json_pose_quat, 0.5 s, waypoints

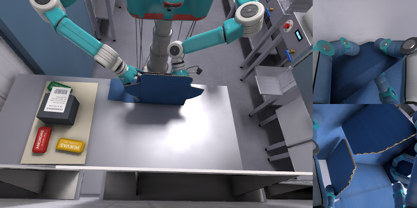R 461 -151 956, 6 58 -81, 12 80 58, 126, tips 0 -71 124, 75 0 122, 0 73 123, -77 0 121. L 509 49 937, 66 21 -72, 59 45 67, 23, tips 0 25 122, 18 0 120, 0 -11 117, -7 0 121. Base. Camera 905 -158 1649, -44 10 -89, 6 99 8
{"right": {"position": [0.461, -0.151, 0.956], "rotation": [0.012, 0.065, 0.950, 0.306], "gripper": 0.126, "thumb": [0.000, -0.071, 0.124], "index": [0.075, 0.000, 0.122], "middle": [0.000, 0.073, 0.123], "ring": [-0.077, 0.000, 0.121]}, "left": {"position": [0.509, 0.049, 0.937], "rotation": [0.259, 0.447, 0.813, 0.269], "gripper": 0.023, "thumb": [0.000, 0.025, 0.122], "index": [0.018, 0.000, 0.120], "middle": [0.000, -0.011, 0.117], "ring": [-0.007, 0.000, 0.121]}, "base": [0.000, 0.000, 0.000]}

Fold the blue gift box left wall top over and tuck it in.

{"right": {"position": [0.428, -0.157, 0.950], "rotation": [0.006, 0.052, 0.947, 0.317], "thumb": [0.000, -0.077, 0.122], "index": [0.072, 0.001, 0.123], "ring": [-0.074, 0.000, 0.122]}, "left": {"position": [0.475, 0.041, 0.936], "rotation": [0.251, 0.441, 0.814, 0.283], "gripper": 0.008, "thumb": [0.000, 0.019, 0.120], "index": [0.017, -0.001, 0.120], "middle": [0.000, -0.009, 0.117], "ring": [0.002, 0.000, 0.116]}}
